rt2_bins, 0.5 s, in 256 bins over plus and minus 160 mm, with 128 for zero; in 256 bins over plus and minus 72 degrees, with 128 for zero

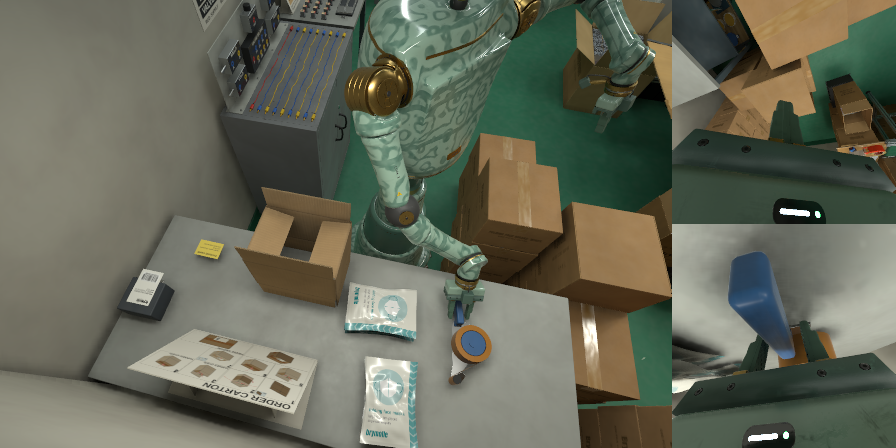R 478 -209 23, 43 -38 -82, 66 75 -1, 44. L 357 417 359, 26 1 -96, -4 100 0, 0. Base. Camera 468 -683 1148, -39 29 -87, 62 79 -2

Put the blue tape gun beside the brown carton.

0 130 127 126 128 128 128 247 128 128 128 128 128 128 255 128 128 128
